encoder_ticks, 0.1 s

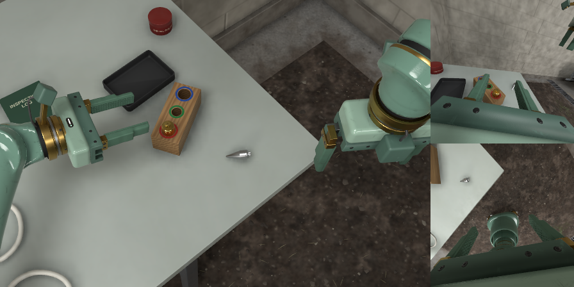R joints 129 27 -92 102 -105 116 -143, 469 -86 1040, 0 0 -100, 0 -100 0, 110. L joints 58 50 -34 80 149 -70 129, 628 238 952, 35 -92 -19, -93 -36 1, 55. Torso joints 215. Camera 211 164 1608, 47 -7 -88, -11 -99 3
3513,2354,999,3204,855,3366,419,110,2702,2613,1663,2958,3741,1250,3518,55,215

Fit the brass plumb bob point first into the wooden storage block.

3514,2353,999,3204,855,3366,419,110,2710,2628,1678,2967,3752,1229,3544,55,215
